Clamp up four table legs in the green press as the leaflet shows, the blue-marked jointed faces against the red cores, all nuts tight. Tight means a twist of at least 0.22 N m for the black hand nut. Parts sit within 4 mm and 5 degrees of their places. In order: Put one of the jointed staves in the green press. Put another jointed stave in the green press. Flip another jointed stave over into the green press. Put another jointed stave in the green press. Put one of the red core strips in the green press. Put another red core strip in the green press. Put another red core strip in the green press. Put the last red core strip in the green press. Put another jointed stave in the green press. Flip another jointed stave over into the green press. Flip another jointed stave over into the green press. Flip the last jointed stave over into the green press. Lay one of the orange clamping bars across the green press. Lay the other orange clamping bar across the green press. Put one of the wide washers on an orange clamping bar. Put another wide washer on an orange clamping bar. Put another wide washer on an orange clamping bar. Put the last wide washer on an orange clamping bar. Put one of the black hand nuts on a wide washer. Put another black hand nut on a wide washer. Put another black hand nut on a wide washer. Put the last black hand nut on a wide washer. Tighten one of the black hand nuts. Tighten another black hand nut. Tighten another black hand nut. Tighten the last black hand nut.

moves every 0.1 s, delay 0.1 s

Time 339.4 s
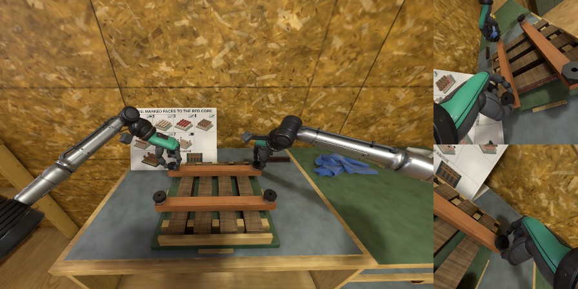C532 R541592361499600503494497600014t508528623i518569625m506545563r490543556l478542551e606546277 L456593357499600499402499482012t514474624i531440623m506455563r490457556l478458551e405565281 E500526

R496499502500510500500t520533486 L503500504500509500500
R495499502500514500500 L502500506500513499500t508468487i497522490
R495499503500515500500 L502500508501514499500
R495499502500515500500t521534485 L502500507501514500500
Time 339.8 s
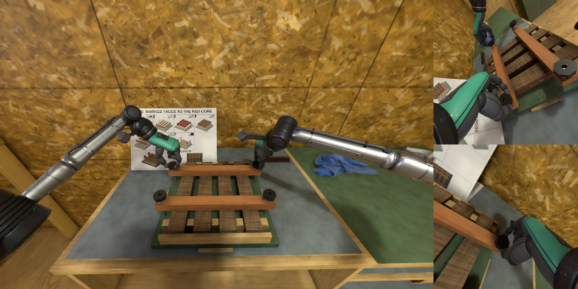C532 R541592361500600503510497600014t508528623i518569625m506545563r490543556l478542551e604546280 L456593357500600499400500498014t514474624i522437624m506455563r490457556l478458551e408564284 E500526

R496499502500515501500 L502500506501514500500
R496499503500513501500 L502500505501512499500
R496499503500510500500 L503500505500509499500t500467487
R496499503500507500500 L502500504500506500500
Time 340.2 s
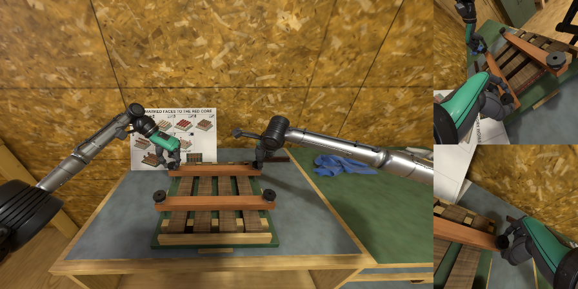C532 R541592361499600503525497597014t508528623i518569625m506545563r490543556l478542551e602546281 L456593357500600500401500513014t518474624i522437624m506455563r490457556l478458551e411563287 E500526

R496499503500506500500 L502500504500505500500
R500501502500498500500 L500501502500498500500t497467487
hold
hold
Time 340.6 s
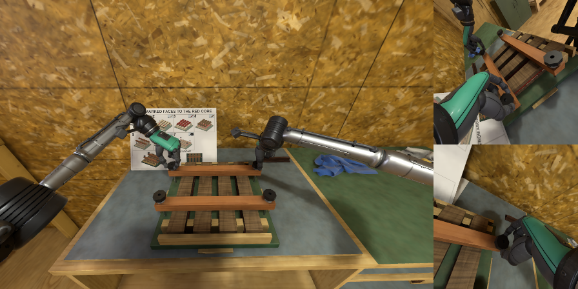C532 R541592360500600503525497597014t511528623i518569625m506545563r490543556l478542551e602546281 L456593357499600499401499514013t517473624i522436624m506455563r490457556l478458551e412562287 E500526

hold
Lt498469488
L501501504500504499500
L503501507500509499500
L503501508500513500500t497469488
L503501507501514500500
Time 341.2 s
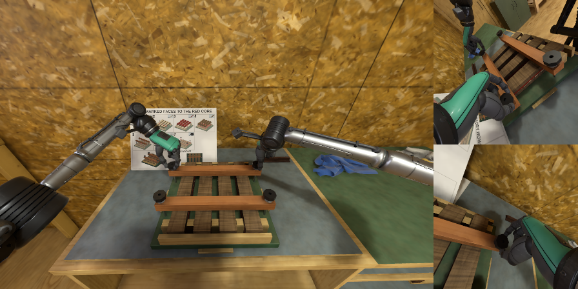C532 R541592361500600503525497597014t511528623i518569625m506545563r490543556l478542551e602546281 L457593357500600498402500519013t519473624i522436624m506455563r490457556l478458551e414561289 E500526

L502502506501514500500t493468487
L502501505501515500500
L502501505500515500500t490469487
L502501505500515500500t488470487
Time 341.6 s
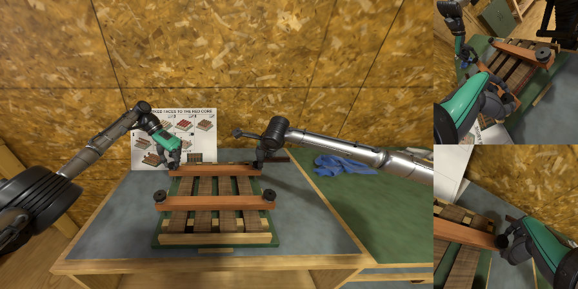C532 R541592361500600503525497597014t511528623i518569625m506545563r490543556l478542551e602546281 L457593358499600499407500537013t522473624i522435624m506455563r490457556l478458551e420558292 E500526

L503501505501515500500
L503501505501516500500t485471488i499526489
L502501505501513500500t483471488
Lt494470488
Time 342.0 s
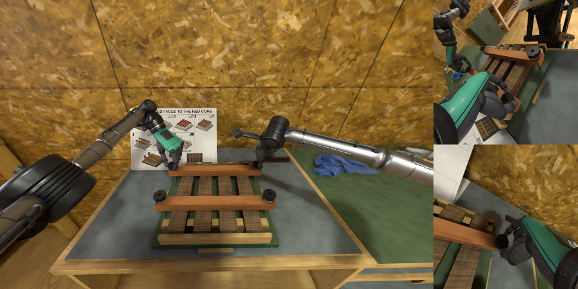C532 R541592361500600503525497597014t511528623i518569625m506545563r490543556l478542551e602546281 L457593358499600498417500556012t526471623i521434624m506455563r490457556l478458551e429552296 E500526

hold
hold
L502501503500502500500
hold
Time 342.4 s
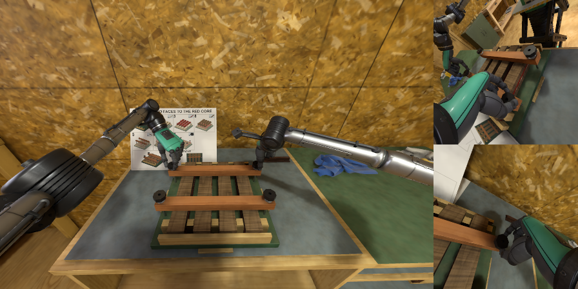C532 R541592361500600503525497597014t511528623i518569625m506545563r490543556l478542551e602546281 L457593358499600499419500559011t530470623i521433624m506455563r490457556l478458551e430552296 E500526

hold
R495500504t511518495i500485496 Lt489472488
R492500505500500500500t500501500i500500501
Rt500499500i500501500
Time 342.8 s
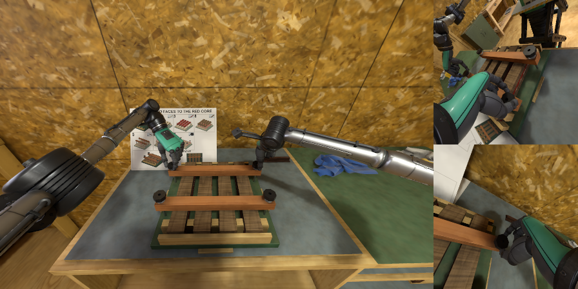C532 R541592361500600503525497597015t510527623i518569625m506545563r490543556l478542551e602546281 L457593358499600499419500559011t530470623i521433624m506455563r490457556l478458551e430551296 E500526

R494500504500499500500t503499500i501502500
R497501503500499500500t506499500i501502500
R499500503500498500500t505500500i501503500
Rt504492500i499507500m500499504r500498504l501498502
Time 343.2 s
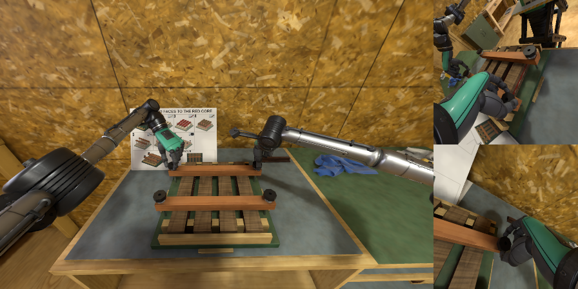C532 R539592361500600503523497597021t509523624i518572625m506545563r490543556l478542551e601546282 L457593358500600499419501559011t529469623i521433624m506455563r490457556l478458551e431551296 E500526

Rt505491500i498506500m500498507r500499504l500499503 Lt488473489
Rt504493500i497503500m500498508r500498507l500498506
Rt502499500i498499500m500500506l500499504
Ri499499500m500500504r500499505
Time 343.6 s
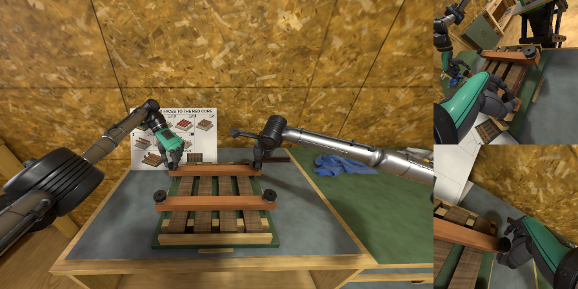C532 R539592361500600503522497597031t514515624i516578625m506543570r490541561l478540555e601546282 L457593358500600498419501559011t529470623i521433624m506455563r490457556l478458551e431551296 E500526

Rt500502501r500500502l501500502
Rr500500502
Rl500500502
R501502502
R501502503
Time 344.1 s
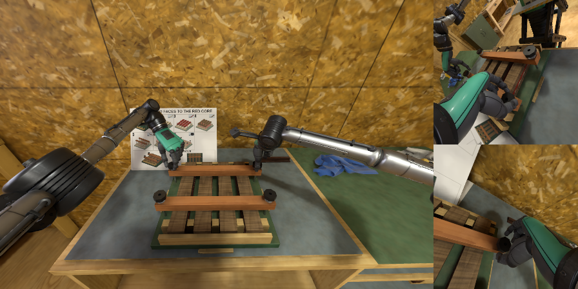C532 R539592361500600503522497597029t515516625i515577625m506543574r490540566l479540558e601546282 L457593358500600498419501559011t529470623i521433624m506455563r490457556l478458551e431551296 E500526

R501502503 Lt487472489
hold
hold
L500501501500500500500
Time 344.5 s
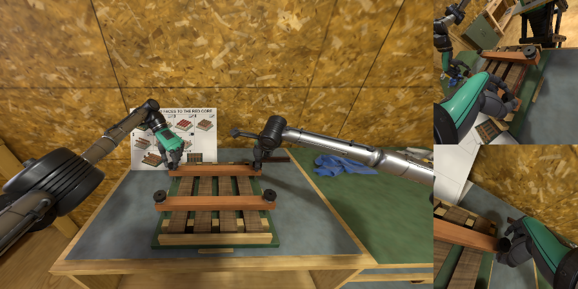C532 R540592362500600503522497597029t515516625i515577625m506543574r490540566l478540559e601547282 L457593358500600498419501559011t529470623i521433624m506455563r490457556l478458551e431551296 E500526

hold
L501501502
hold
Lt489476491i499524491
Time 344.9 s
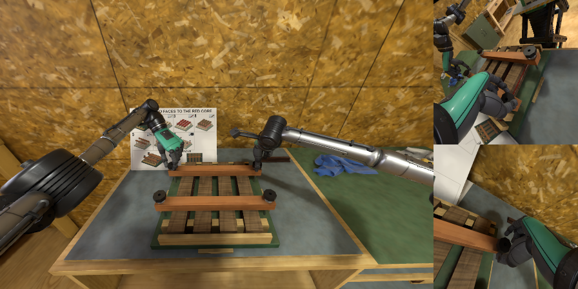C532 R540592362500600503522497597029t515516625i515577625m506543574r490540566l478540559e601547282 L457593358500600498419501558011t528470623i521433624m506455563r490457556l478458551e430552296 E500526

L502501503t495490497i499510497
L503502503t500501500i501500500
L503502503500500500500i501499500
L502502503500499500500t498502500i501499500
L502501502500498500500t497502500i500498500
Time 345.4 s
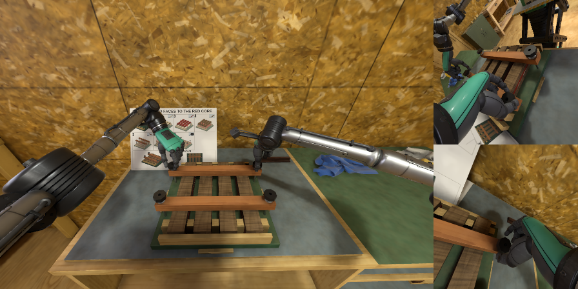C532 R540592362500600503522497597029t515516625i515577625m506543574r490540566l478540559e601547282 L457594358500600498419501559014t531471623i521431625m506455563r490457556l478458551e431551296 E500526

L501500501500497500500t496504500i500496500m500500501
L501500500501487500500t491512501i498491501m500501505r500502503l500500503
L501500500501474500500t489513502i496492501m500501506r500502507l501502505
L500500499500464499500t487511501i496496500m500500506r500502506l501503506
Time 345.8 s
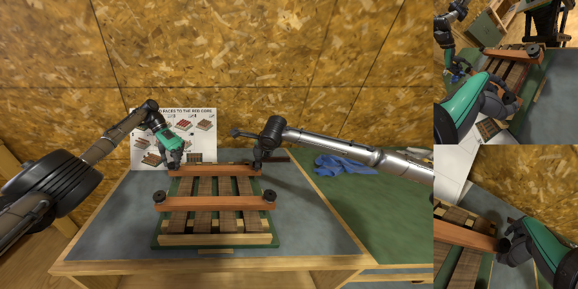C532 R539592362500600503522497597029t515516625i515577625m506543574r490540566l478540559e601547282 L457594358499600498414500552023t528478623i520426625m506455564r490458557l478458552e428553294 E500526

L499499499500460499500t490503500i497501500m500500506r500500502
L499500499500458500500t495498500m500501505r500500502l500500502
L500500499500458500500t499496500i499501500l500500502e464517474
L500500499500458499500
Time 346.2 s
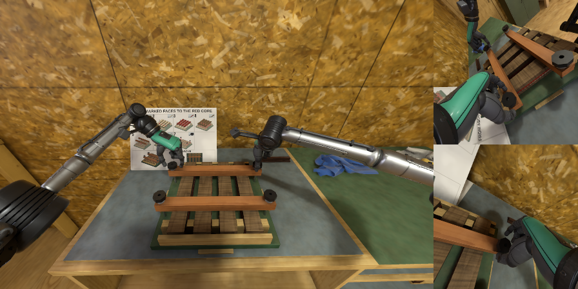C532 R540592362500600503522497597029t515516625i515577625m506543574r490540566l478540559e601547282 L458594358500600499400500501032t514486624i516423626m506456573r490459562l479461558e411564285 E500526

L500500499501458499500r500500502
L500500500501458500500
L501500500500459500500r500500502
L501500500500459500500
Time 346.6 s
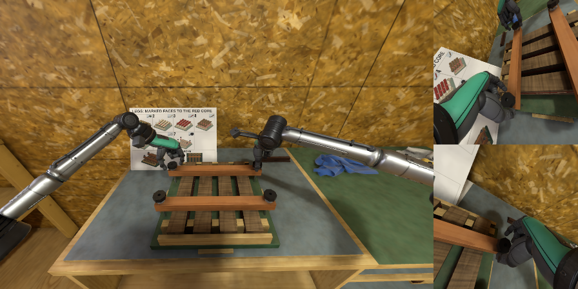C532 R540592362500600503522497597029t515516625i515577625m506543574r490540566l478540559e601546282 L457594358500600500417500444029t515484624i515423625m506457574r491460565l479461559e400569276 E500526

L501500500500459500500
L500499500501471499500
L500499500501487499500
L500500500500497500500
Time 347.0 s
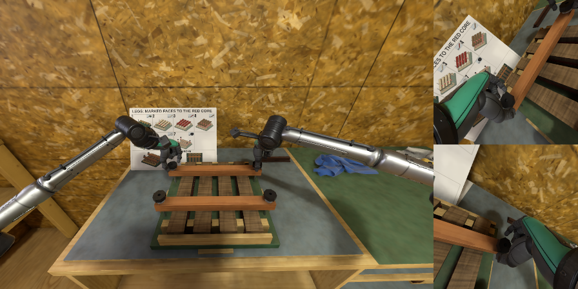C532 R540592362500600503522497597029t515516625i515577625m506543574r490540566l478540559e601546282 L457594359500600501456501410029t515484624i515423625m506457574r491460566l479461559e397569273 E500526

L500500500
Lt500498500i500502500
Lt500495500i500505500
L499499500
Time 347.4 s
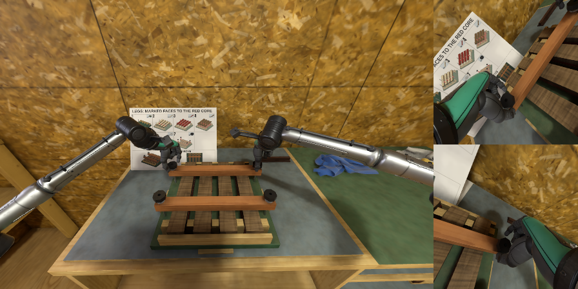C532 R540592362500600503522497597029t515516625i515577625m506543574r490540566l478540559e601546281 L457594359500600501458501409029t515483624i515423625m506457574r491460566l479461559e397569272 E500526

L499498500500501500500t500501500i500505500
L499498500501502500500t500501500i500505500m500500501
Li500505500
L500500500501501500500i500505500
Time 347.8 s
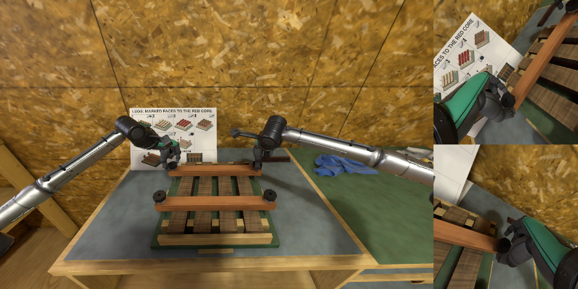C532 R540592362500600503522497597029t515516625i515577625m506543574r490540566l478540559e601547282 L457593359500600501457501410024t515482624i515430625m506457574r491460566l479461559e397569272 E500526

L500500500500508500500i500505500
L500500500500516500500i500503500
L500500500500522499500t501488498i501510497m500500499r500500499
L500500499500524499500t502478495i503519493m500500497r500500497l500500497
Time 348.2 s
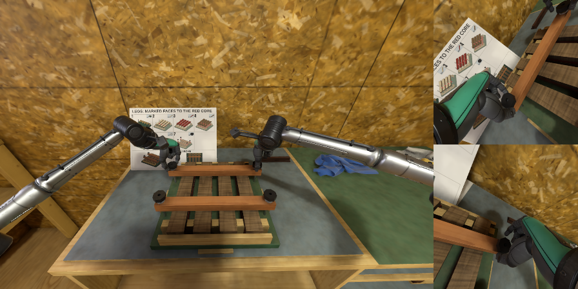C532 R540592362500600503522497597029t515516625i515577625m506543574r490540566l478540559e601547282 L457593359500600502447501415022t515482625i515433626m507457574r491460566l479461559e396569272 E500526

L500499499500524500500t502472493i504526490l501500497
L500499499500524500500t500472492i505527489m500500497r499500497
L501498499500525500500t498470490i506530487m500500497r499500497l501499498
L501499499500526500500t496468489i506533485m500500497r500500497l500500498
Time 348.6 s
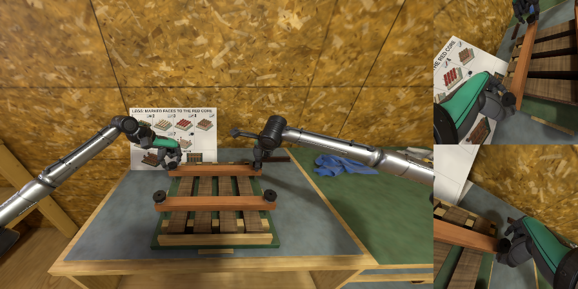C532 R540592362500600503522497597029t515516625i515577625m506543574r490540566l478540559e601546281 L457594359501600501422501437018t521478624i515434625m507457571r490460563l479461556e398569274 E500526

L502498498500526500500t491469489m500500497r500500497l500500498
L502498497500525500500m500500497r500499497l500500498
L500499499500498500500t485470489m500500497l500499498
hold
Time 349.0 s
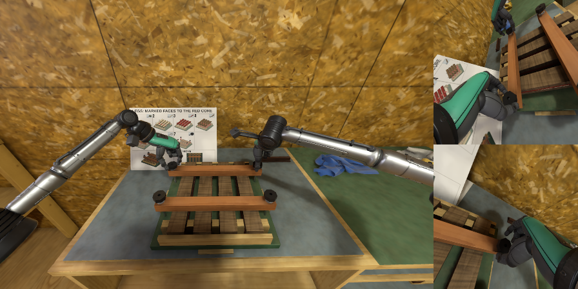C532 R540592362500600503522497597029t515516625i515577625m506543574r490540566l478540559e601546281 L457594359501600501406502466016t529476624i515434625m507457567r490459559l479460554e403568278 E500526

Lt482469489m500500497r500499498l500499498
L500499499
Lt484469489i506534484m500499498r500499498l500499499
Lt489472491i505529488
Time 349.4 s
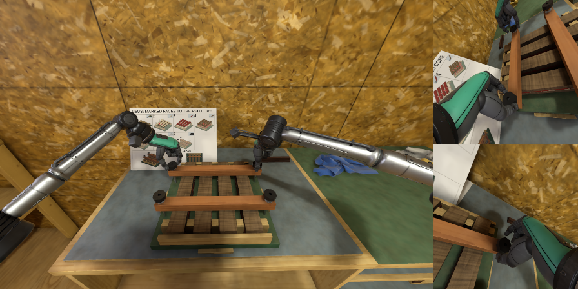C532 R540592362500600503522497597029t515516625i515577625m506543574r490540566l478540559e601546282 L457594359501600501410502456017t526477624i515434625m507457564r490458557l478459551e401568277 E500526

Lt494489498i502513497r500499500
Lt499500500i499500500m500501501r500500501l500501500
Lt499501500i499499500
Lt499502500i500499500
